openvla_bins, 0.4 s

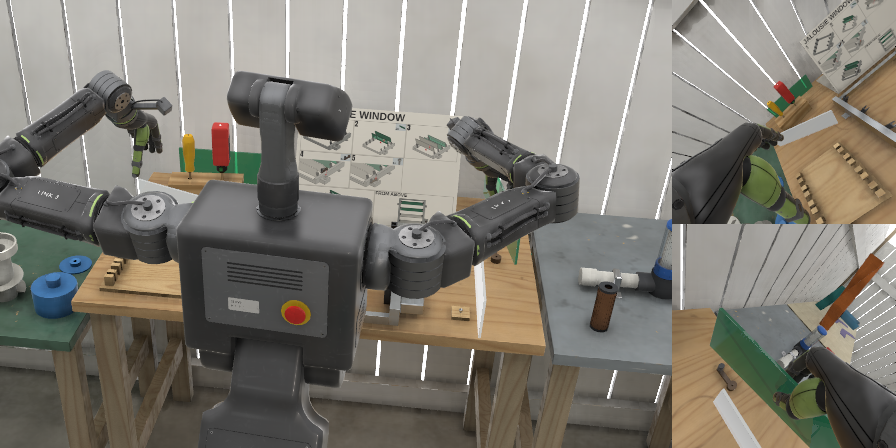R 370 -49 1879, 2 82 57, 95 -18 23, 0, tips 16 40 124, 20 56 126, 4 53 125, -13 50 122, -28 52 109. L -406 -138 1798, -3 86 52, -19 50 -84, 96, tips 15 12 123, 21 -106 124, 4 -106 125, -13 -107 122, -28 -104 102. Base. Camera 1134, 3 -85 -52

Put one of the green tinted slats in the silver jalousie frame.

67 115 135 139 89 88 0 128 128 128 128 128 128 128 128 128 128 127 127 128 128 128 128 128 128 128 128 128 255 128 128 128 128 128 128 128 128 128 128 128 128 128 128 128 128 128 128
